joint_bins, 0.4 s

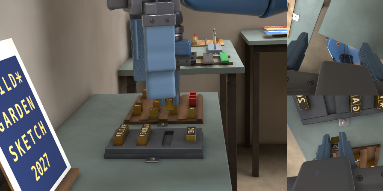R joints -7 2 95 0 -97 -69, 448 -172 899, 0 -1 -100, 97 -24 0, 16. L joints 6 22 93 0 -114 -6, 550 265 1028, 0 0 -100, 0 -100 0, 94. Torso joints 815. Base. Camera 630 780 1125, -13 -97 -22, -99 14 -5

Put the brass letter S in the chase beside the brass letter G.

107 138 110 127 136 152 0 128 128 129 128 128 128 255 128 128 128 128
